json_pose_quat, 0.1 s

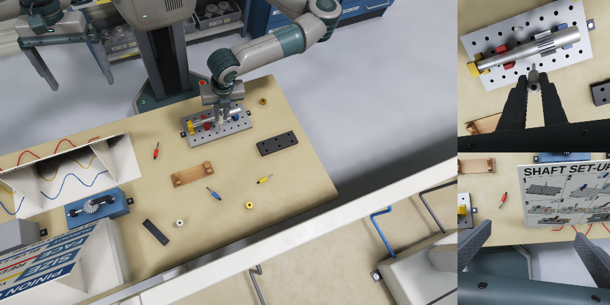R 427 -296 352, 24 -6 -97, -23 -97 0, 128. L 538 54 127, 0 0 -100, 20 98 0, 19. Camera 960 -148 942, -32 20 -93, 40 92 6
{"right": {"position": [0.427, -0.296, 0.352], "rotation": [0.015, 0.986, -0.114, 0.121], "gripper": 0.128}, "left": {"position": [0.538, 0.054, 0.127], "rotation": [0.001, -0.102, -0.995, 0.000], "gripper": 0.019}}

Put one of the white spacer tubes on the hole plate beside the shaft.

{"right": {"rotation": [0.016, 0.986, -0.114, 0.121]}, "left": {"position": [0.538, 0.054, 0.117], "gripper": 0.000}}
